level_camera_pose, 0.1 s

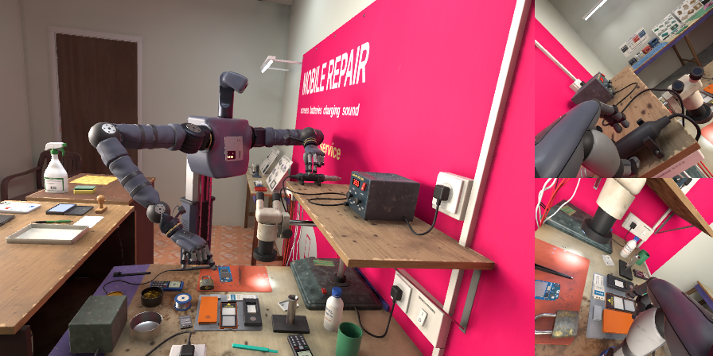R -182 512 903, 19 98 -2, 95 -18 -26, 66, tips 15 -9 124, 15 101 125, 6 44 74, -10 41 66, -21 39 60. L 195 227 1205, 3 94 -34, -9 34 94, 46, tips 15 -16 124, 24 -77 126, 6 -77 125, -10 -40 66, -21 -39 59. Base. Camera 630, 2 21 98, 100 -9 0
R454628476519598498595482474066t500500500i500500500m500500500r500500500l500500500 L549557551503594466491534594046t500500500i500500500m500500500r500500500l500500500 B500500500

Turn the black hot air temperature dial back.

R458620479522598503591481464049t500513500i500490500 L549551553504594466491534594046i501500500l500500499
